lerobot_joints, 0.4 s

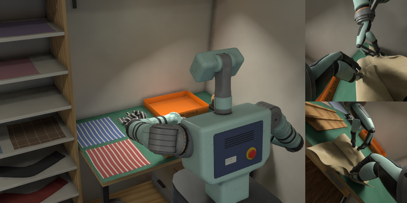R joints 3 51 -14 135 47 -84 64, 402 -271 23, 6 1 -100, 99 9 6, 0, tips 12 32 105, 18 40 105, 4 39 106. L joints 79 13 -79 69 111 -22 -34, 471 -217 49, 3 -42 -91, -7 90 -42, 8, tips 13 -29 105, 18 -50 106, 3 -50 105. Torso joints 197. Base. Camera -789 782 1013, 78 -44 -44, -49 -87 2
{"right_j1.pos": 3.2, "right_j2.pos": 50.7, "right_j3.pos": -13.5, "right_j4.pos": 134.7, "right_j5.pos": 46.6, "right_j6.pos": -84.0, "right_j7.pos": 63.5, "right_grip.pos": 0, "right_thumb_x.pos": 12.1, "right_thumb_y.pos": 32.3, "right_thumb_z.pos": 105.3, "right_index_x.pos": 18.1, "right_index_y.pos": 39.9, "right_index_z.pos": 104.8, "right_middle_x.pos": 3.7, "right_middle_y.pos": 39.4, "right_middle_z.pos": 105.9, "left_j1.pos": 78.6, "left_j2.pos": 13.1, "left_j3.pos": -78.9, "left_j4.pos": 69.3, "left_j5.pos": 110.8, "left_j6.pos": -22.0, "left_j7.pos": -33.6, "left_grip.pos": 10, "left_thumb_x.pos": 12.6, "left_thumb_y.pos": -29.4, "left_thumb_z.pos": 104.5, "left_index_x.pos": 17.9, "left_index_y.pos": -49.6, "left_index_z.pos": 105.5, "left_middle_x.pos": 3.4, "left_middle_y.pos": -50.1, "left_middle_z.pos": 105.2, "t1.pos": 197.4, "forward.pos": 0.0, "left.pos": 0.0, "turn_left.pos": 0.0}

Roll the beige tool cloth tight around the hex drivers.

{"right_j1.pos": 3.1, "right_j2.pos": 50.8, "right_j3.pos": -13.3, "right_j4.pos": 135.1, "right_j5.pos": 46.4, "right_j6.pos": -83.8, "right_j7.pos": 63.5, "right_grip.pos": 0, "right_thumb_x.pos": 16.0, "right_thumb_y.pos": 62.1, "right_thumb_z.pos": 89.8, "right_index_x.pos": 15.0, "right_index_y.pos": 22.3, "right_index_z.pos": 95.4, "right_middle_x.pos": 4.4, "right_middle_y.pos": 28.6, "right_middle_z.pos": 99.4, "left_j1.pos": 78.4, "left_j2.pos": 12.9, "left_j3.pos": -78.8, "left_j4.pos": 69.0, "left_j5.pos": 110.9, "left_j6.pos": -22.1, "left_j7.pos": -33.9, "left_grip.pos": 18, "left_thumb_x.pos": 12.6, "left_thumb_y.pos": -23.0, "left_thumb_z.pos": 105.4, "left_index_x.pos": 18.0, "left_index_y.pos": -50.0, "left_index_z.pos": 105.5, "left_middle_x.pos": 3.4, "left_middle_y.pos": -50.2, "left_middle_z.pos": 105.2, "t1.pos": 197.3, "forward.pos": 0.0, "left.pos": 0.0, "turn_left.pos": 0.0}
